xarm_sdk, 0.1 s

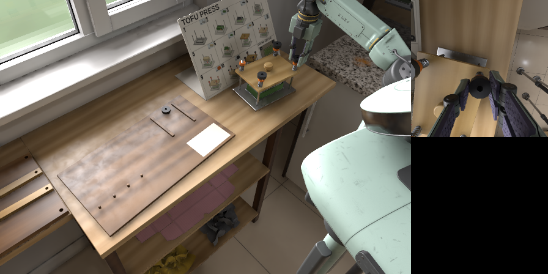R 711 -210 158, 0 0 -100, -92 -40 0, 29. Base. Camera -39 484 864, 59 -27 -76, -41 -91 1
arm.set_servo_cartesian([710.6, -209.7, 158.3, 179.9, 0.0, -66.5])
arm.set_gripper_position(207)
base.move(0.0, 0.0, 0.0)

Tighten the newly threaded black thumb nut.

arm.set_servo_cartesian([710.8, -212.1, 158.4, 179.9, -0.4, -75.2])
arm.set_gripper_position(165)
base.move(0.0, 0.1, 0.0)
